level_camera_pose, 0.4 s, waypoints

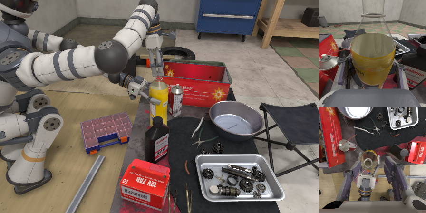R 11 392 769, 20 98 -4, -19 0 -98, 62. L 20 542 783, 92 26 -30, -31 0 -95, 75. Camera 955, 2 61 79, 100 -3 0
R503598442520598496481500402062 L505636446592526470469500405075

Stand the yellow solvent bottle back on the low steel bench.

R502608446518598496480500402062 L505635446591527470469500405071
